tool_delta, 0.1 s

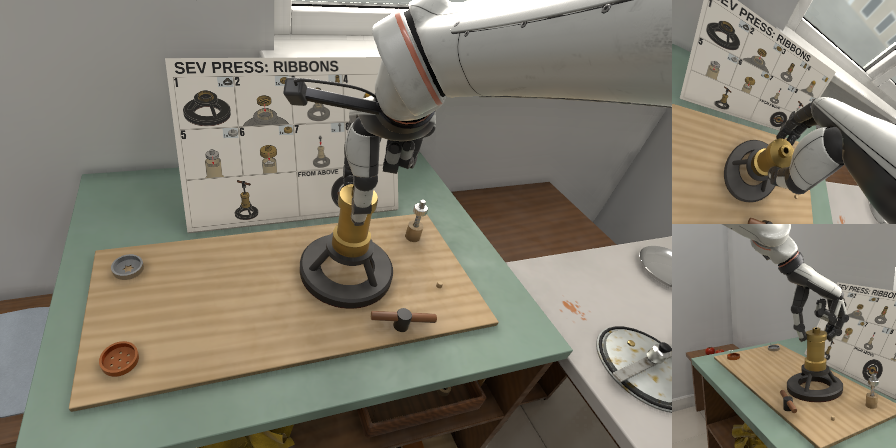R 73 384 509, -1 100 -1, 3 1 100, 51, tips 21 29 177, 34 101 178, 9 102 178, -14 60 80, -31 59 73. Camera 559, 7 65 75, 99 -10 0

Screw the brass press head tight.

R501500500499499528485t503519497i499491499m500492498r500500500l501499500
